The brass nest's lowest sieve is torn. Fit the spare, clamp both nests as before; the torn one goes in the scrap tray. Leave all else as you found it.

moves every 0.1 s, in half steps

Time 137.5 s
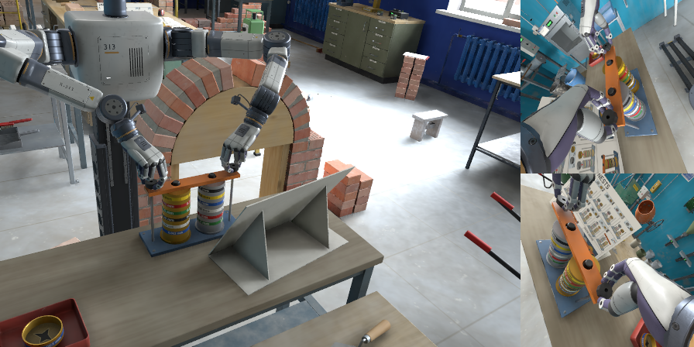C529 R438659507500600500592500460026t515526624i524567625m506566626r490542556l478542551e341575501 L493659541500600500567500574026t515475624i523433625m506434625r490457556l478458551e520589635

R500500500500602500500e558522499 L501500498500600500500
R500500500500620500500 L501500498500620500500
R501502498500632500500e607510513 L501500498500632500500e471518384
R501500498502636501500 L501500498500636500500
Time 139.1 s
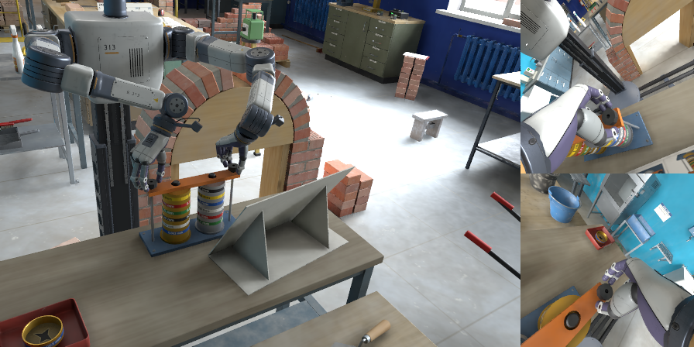C529 R438659506500600500455500411042t515518625i524575625m506575626r490541562l478540556e374585507 L493659541500600500571500430040t515481624i523425626m506426625r490460562l479461556e507595599

R498500504500370500500r500500502l500500502e407464472 L501498503500368500500r500499503l500500502e550500596
R498500504500366500500r500500502 L499500502500366500500i500501500r500500502
R499500502500366500500l500500502e385474477 L500498500498366499500r500500502e545490621
R498500499501368498500r500500502 L498498499497368501500l500500502
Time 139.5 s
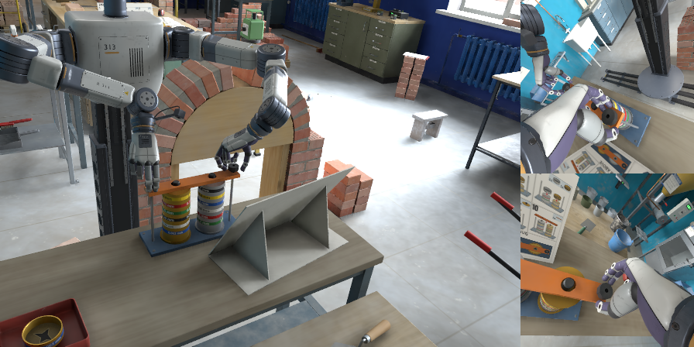C529 R438659507499600500539500408041t515519625i524575625m506574626r490540564l478540558e356579502 L493659541501600501600499508040t515481624i524426625m506426625r490460565l478461558e516594618

R498498499501372498500l501500501e398484492 L500498500497370501500e529476613
R498498499501386498500l501499501 L499498502497384501500
R500498500501412498500e456472504 L497498501497410501500
R501500498501432498500e486466507 L498498499497432501500e500466538
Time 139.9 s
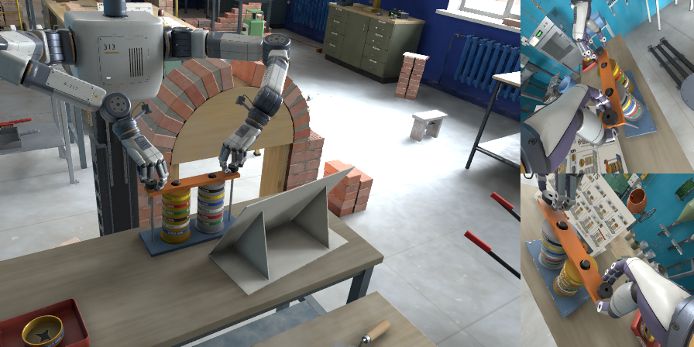C529 R437659507499600500591501458041t515519625i524575625m506574626r490540566l479539559e341576501 L493659542500600501567499574040t515481624i523426625m506426625r490459566l478461559e520590635

R502500496501442498500 L501500498497442501500
R502500496501444498500 L503500499500444500500
R502500496500444500500e491516496 L499502502500444500500
R501500498500444500500 L497500501500444500500e497478505
